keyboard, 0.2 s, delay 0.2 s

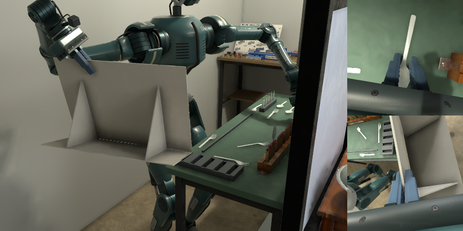R -247 231 1037, 59 81 3, -31 26 -91, 3. L 622 599 1582, 30 93 -22, -61 1 -79, 17. Base. Camera 623, 0 34 94, 100 1 0

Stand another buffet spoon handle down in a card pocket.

R> x3
